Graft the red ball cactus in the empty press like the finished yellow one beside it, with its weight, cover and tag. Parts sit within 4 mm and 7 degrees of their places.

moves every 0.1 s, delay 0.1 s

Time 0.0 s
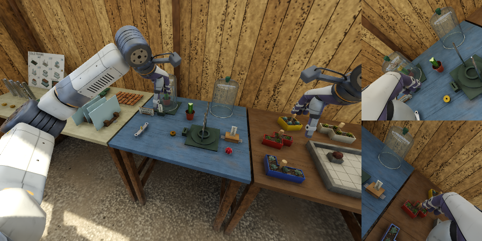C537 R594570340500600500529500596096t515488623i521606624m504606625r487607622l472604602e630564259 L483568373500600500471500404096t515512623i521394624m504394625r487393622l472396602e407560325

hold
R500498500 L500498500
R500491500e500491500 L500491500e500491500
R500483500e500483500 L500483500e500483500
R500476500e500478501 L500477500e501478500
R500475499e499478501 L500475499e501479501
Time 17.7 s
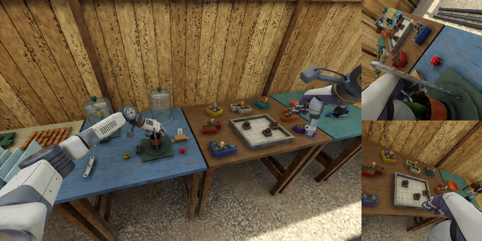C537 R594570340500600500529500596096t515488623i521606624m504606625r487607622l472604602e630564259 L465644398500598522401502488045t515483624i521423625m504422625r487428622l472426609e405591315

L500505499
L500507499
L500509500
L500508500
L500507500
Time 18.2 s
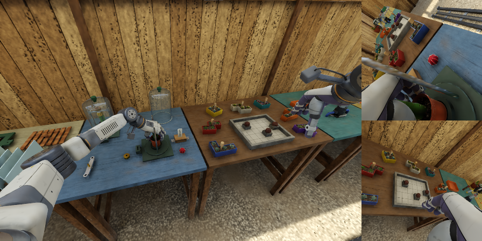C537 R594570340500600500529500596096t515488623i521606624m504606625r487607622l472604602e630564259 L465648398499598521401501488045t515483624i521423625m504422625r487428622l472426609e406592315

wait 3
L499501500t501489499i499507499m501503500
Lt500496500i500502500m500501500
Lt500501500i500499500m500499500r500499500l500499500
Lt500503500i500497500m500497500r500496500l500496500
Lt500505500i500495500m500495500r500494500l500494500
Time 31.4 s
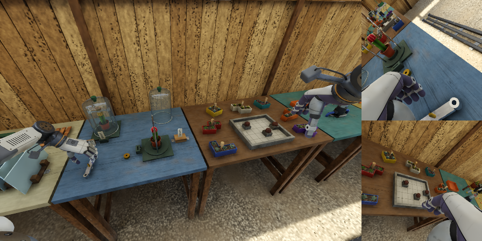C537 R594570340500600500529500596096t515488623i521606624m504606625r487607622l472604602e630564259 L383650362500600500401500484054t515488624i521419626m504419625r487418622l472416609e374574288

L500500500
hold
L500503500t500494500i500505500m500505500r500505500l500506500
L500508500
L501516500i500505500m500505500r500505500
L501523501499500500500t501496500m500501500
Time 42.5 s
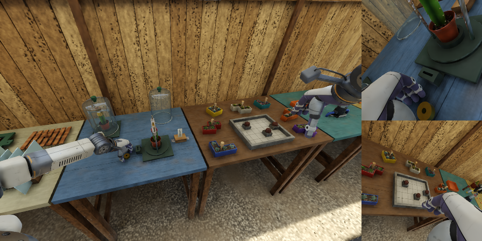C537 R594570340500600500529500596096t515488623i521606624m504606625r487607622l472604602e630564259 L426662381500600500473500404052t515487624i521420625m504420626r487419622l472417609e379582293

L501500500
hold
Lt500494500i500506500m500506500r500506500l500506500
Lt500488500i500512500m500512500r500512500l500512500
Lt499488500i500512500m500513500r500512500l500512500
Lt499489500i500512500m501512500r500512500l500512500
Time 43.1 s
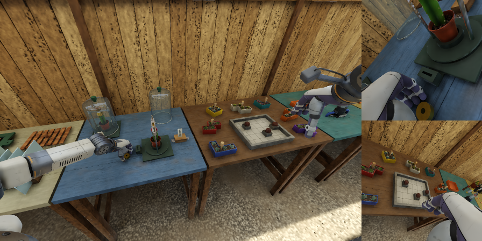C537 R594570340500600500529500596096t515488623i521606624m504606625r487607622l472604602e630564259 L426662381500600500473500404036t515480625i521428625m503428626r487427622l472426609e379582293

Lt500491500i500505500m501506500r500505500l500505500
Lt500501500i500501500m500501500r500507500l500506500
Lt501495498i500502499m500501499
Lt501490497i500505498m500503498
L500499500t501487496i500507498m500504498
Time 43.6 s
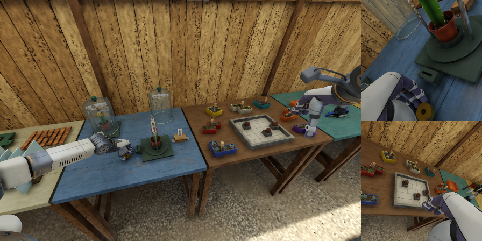C537 R594570340500600500529500596096t515488623i521606624m504606625r487607622l472604602e630564259 L426662381500600500473500404026t515475624i521434626m504434626r487439622l472436609e379582293

L500494500e498493501
L500487500t501488497i500508498m500505499r500502500l500502500
L502477501500505500500
L505468502500511500500i499509498r500501500
L511460505500515499500
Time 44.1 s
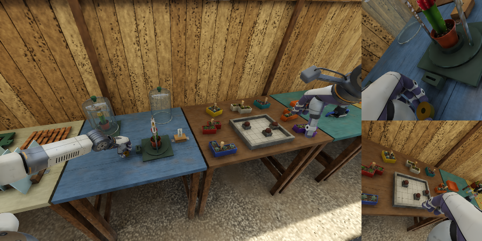C537 R594570340500600500529500596096t515488623i521606624m504606625r487607622l472604602e630564259 L427653381500600500465500406024t515473624i522434625m504435626r487441622l472439609e377577293

L516457506500516500500
L521456508500516500500
L524457509499517500500
L526457510500517500500
L527459510500517500500
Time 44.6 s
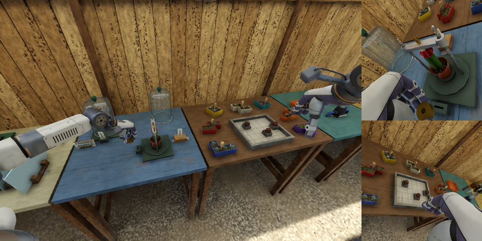C537 R594570340500600500529500596096t515488623i521606624m504606625r487607622l472604602e630564259 L437632385500600500441500419024t515473624i521434626m504435626r487441622l472439609e378574296

L528462511500517500500
L529464513500517500500
L532469515500517500500
L534476516500517500500
L533485516500515500500
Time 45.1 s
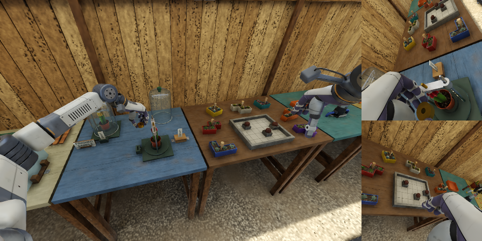C537 R594570340500600500529500596096t515488623i521606624m504606625r487607622l472604602e630564259 L453613392500600500418500442024t515473624i521434626m504435626r487441622l472439609e389576309

L529492515500513500500
L521497511500509500500
L513499507500505500500
L505500503500502500500
L501499500
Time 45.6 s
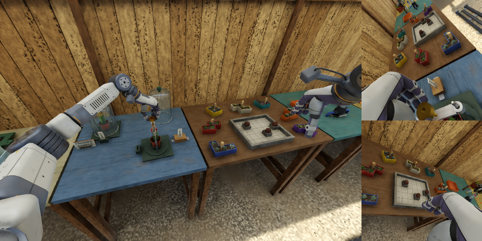C537 R594570340500600500529500596096t515488623i521606624m504606625r487607622l472604602e630564259 L465610398500600500409500458024t515473624i521434626m504435626r487441622l472439609e403577320

hold
hold
L500503500501500499500e496499497
L500506501503500498500
L499511500502500498500
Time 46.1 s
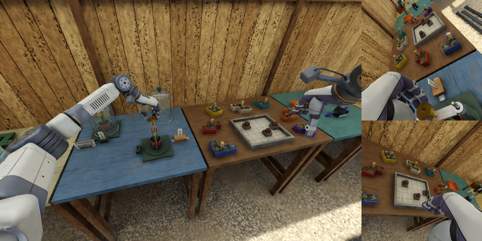C537 R594570340500600500529500596096t515488623i521606624m504606625r487607622l472604602e630564259 L465611398501600502409502458024t515473624i521434626m504435626r487441622l472439609e402577320

L499515500501500499500
L500516500
L500514500
L500511500
L500507500
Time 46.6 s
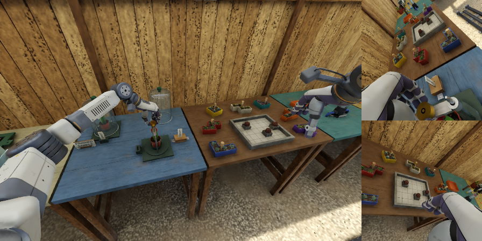C537 R594570340500600500529500596096t515488623i521606624m504606625r487607622l472604602e630564259 L465618398502600503409503458024t515473624i521434626m504435626r487441622l472439609e402580318

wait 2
L500500500
hold
Lt501492498i500506498m501503498
Lt500497500i500502500m500501500
Lt500501500i500499500m500499500r500499500l500499500
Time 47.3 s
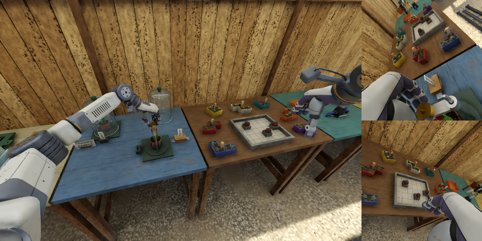C537 R594570340500600500529500596096t515488623i521606624m504606625r487607622l472604602e630564259 L465619398502600503409503458025t515474624i521434626m504435625r487441622l472439609e402580318

Lt500503500i500497500m500497500r500496500l500496500
Lt500505500i500495500m500495500r500494500l500494500
Lt500514500i500486500m500484500r500480500l499482500
Lt500510500i500488500m500487500
Li500493499r500488500l501487500
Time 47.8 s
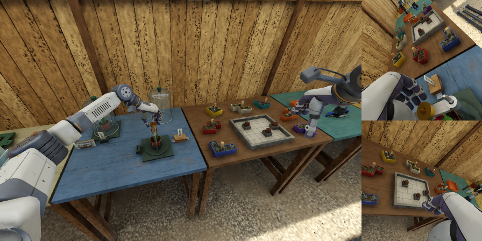C537 R594570340500600500529500596096t515488623i521606624m504606625r487607622l472604602e630564259 L465619398502600503409503458045t515484624i521423626m504424626r487427622l471426610e402580318

Lr500496500
hold
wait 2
L500499500
L500494500
L500487500
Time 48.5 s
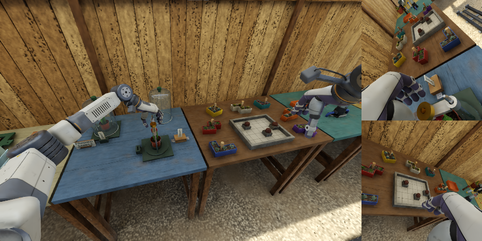C537 R594570340500600500529500596096t515488623i521606624m504606625r487607622l472604602e630564259 L465619398502600503409503458053t515487624i521420625m504419626r487419622l473417610e402580318

L499478501500498500500
L498471502500495499500
L496470503500490499500
L495473504500485500500
L495476505500484500500
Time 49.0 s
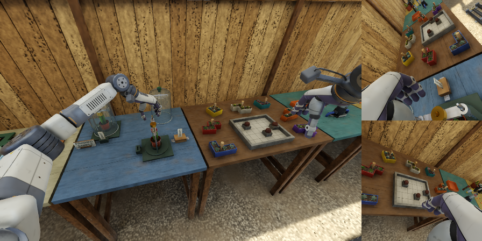C537 R594570340500600500529500596096t515488623i521606624m504606625r487607622l472604602e630564259 L463605400502600503416504446053t515487624i521420625m504419626r487419622l473417610e400575319

L495479505500486500500
L496484504500490500500
L498490503500494500500e498493500
L499496501500497500500
hold
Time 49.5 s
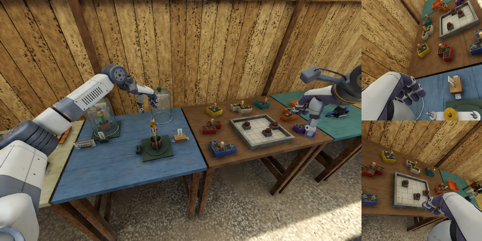C537 R594570340500600500529500596096t515488623i521606624m504606625r487607622l472604602e630564259 L461597401502600503426504433053t515487624i521420625m504419626r487419622l473417610e399572319

L500500500
hold
B500499499
B502495490
B506490473
B511483456
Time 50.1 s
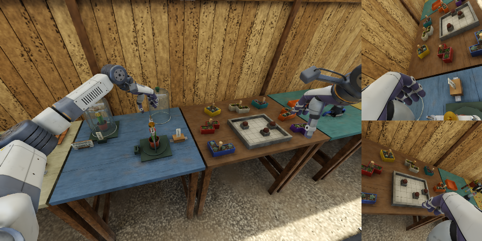C537 R594570340500600500529500596096t515488623i521606624m504606625r487607622l472604602e630564261 L462597401502600503426504433053t515487624i521420625m504419626r487419622l473417610e399571318

L505500501500500501500 B514478444
B516477439
B517479441
B515483451
B510489467
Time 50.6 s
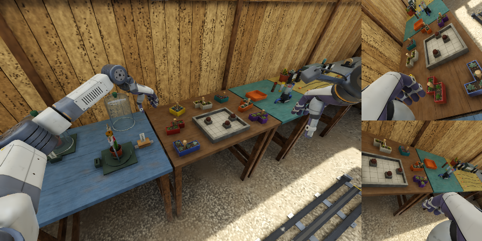C537 R594570340500600500529500596096t515488623i521606624m504606625r487607622l472604602e629564259 L461597401501600503426503433053t515487624i521420625m504419626r487419622l473417610e398571319

B504495486
L496500499
hold
hold
hold
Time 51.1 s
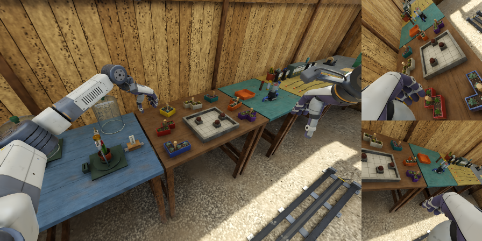C537 R594570340500600500529500596096t515488623i521606624m504606625r487607622l472604602e631564259 L461597401502600504426504433053t515487624i521420625m504419626r487419622l473417610e400571319

hold
hold
hold
hold
hold
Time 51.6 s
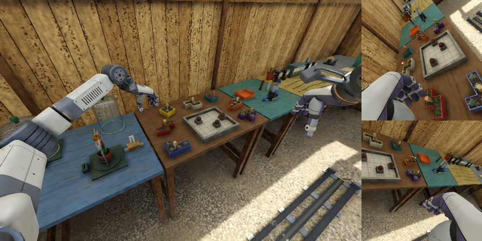C537 R594570340500600500529500596096t515488623i521606624m504606625r487607622l472604602e630564259 L461597401502600504426504433053t515487624i521420625m504419626r487419622l473417610e399571319

L497500501500498499500
L493500503500495498500
L486499506501492496500
L480499508501488495500
L476499509501485494500
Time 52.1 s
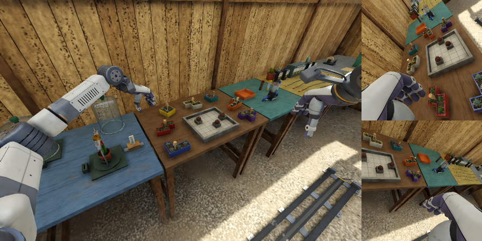C537 R594570340500600500529500596096t515488623i521606624m504606625r487607622l472604602e630564259 L457597403506600505433507426053t515487624i521420625m504419626r487419622l473417610e397572317

L473498511501484493500
L472498511501483493500
L473499511501483493500
L474499511501483492500
L473499512501483492500
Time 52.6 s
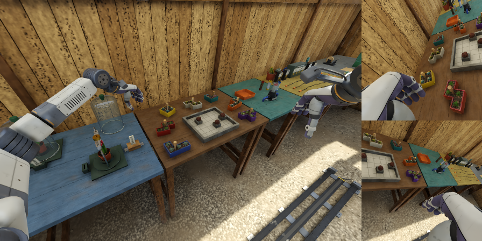C537 R594570340500600500529500596096t515488623i521606624m504606625r487607622l472604602e630564259 L442596410518598510463516408053t515487624i521420625m504419626r487419622l473417610e390572311

L473498512501483493500
L474498511501483493500
L474498511502483493500
L474499512502483493500
L475500512501484493500e496497496
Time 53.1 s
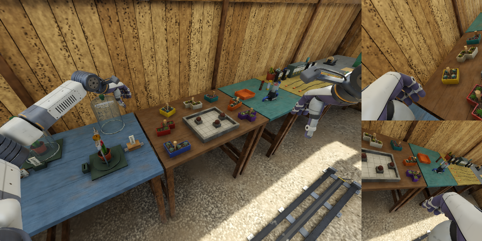C537 R594570340500600500529500596096t515488623i521606624m504606625r487607622l472604602e630564259 L428595417526594520497521402053t515487624i521420625m504419626r487419622l473417610e386572307

L475499512501484493500
L474498513501483493500
L475499512501483493500
L476499512501483493500
L476499513501483493500
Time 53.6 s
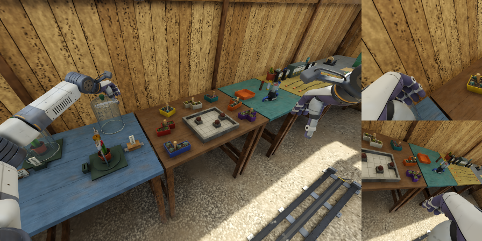C537 R594570340500600500529500596096t515488623i521606624m504606625r487607622l472604602e630564259 L415594423531590529527521406053t515487624i521420625m504419626r487419622l473417610e386571307

L476499513501483493500
L476499513501483493500
L477500513501484493500
L477500514501483493500
L477499514501483494500
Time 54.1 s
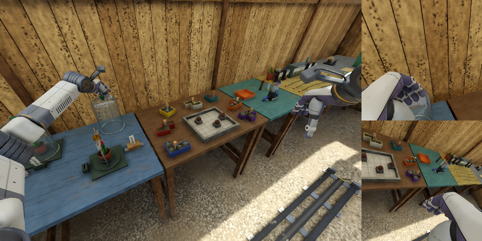C537 R594570340500600500529500596096t515488623i521606624m504606625r487607622l472604602e630564259 L402594430532585541557517420053t515487624i521420625m504419626r487419622l473417610e388572309

L477499514501483494500
L478500514501483493500
L479501514502483493500
L479502514502483493500
L481503515501483493500
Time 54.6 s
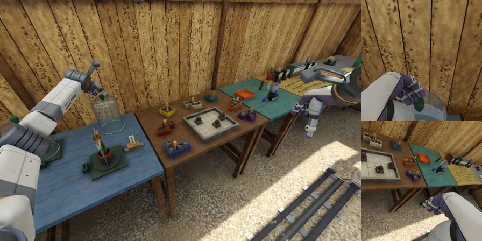C537 R594570340500600500529500596096t515488623i521606624m504606625r487607622l472604602e630564259 L390594439529580553581509442053t515487624i521420625m504419626r487419622l473417610e395572316

L483504514501484494500
L487505512501486495500
L491505509500490496500
L495503506500494498500
L498501502500497499500
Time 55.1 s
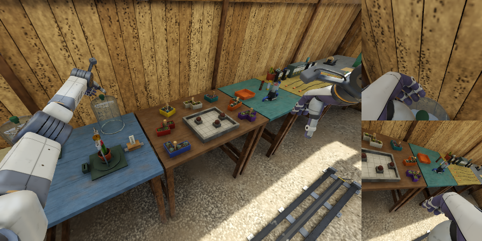C537 R594570340500600500529500596096t515488623i521606624m504606625r487607622l472604602e630564259 L382596445523577560593500464053t515487624i521420625m504419626r487419622l473417610e408568325

L499500501
L499500500
hold
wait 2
Lt500503501i500496501m500499500r500501499
Lt500510502i501488502m501492501r501514495l500505500
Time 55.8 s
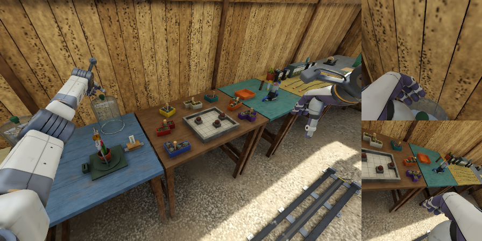C537 R594570340500600500529500596096t515488623i521606624m504606625r487607622l472604602e630564259 L382596445523577560594500465053t515487624i521420625m504419626r487419622l473417610e410567326

Lt500519500i501483501m502483500r502535477l503526492
Lt500520498i502480498m502478500r502537458l507542473
Lt500515498m502483499r500523456l505534456
Lr500505471l503516463
Lr501501490l500502478
